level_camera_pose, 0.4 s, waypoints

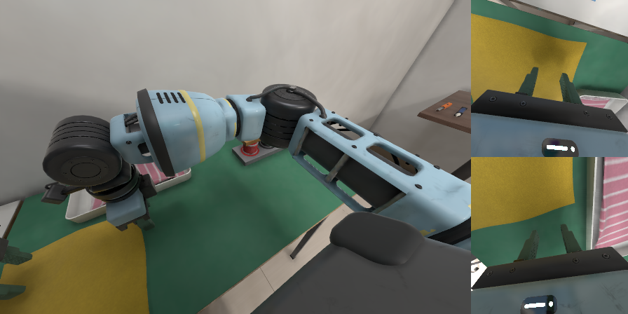R -205 338 179, -6 99 10, -50 -11 86, 44. L -386 338 67, -6 99 10, -51 -12 85, 44. Base. Camera 1146, 0 67 74, 100 0 0
R449585295494599510450489586044 L403584267494599510449488585044 B500500500

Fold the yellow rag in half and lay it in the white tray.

R446587277500600500450500587044 L401587249500600500449500586044
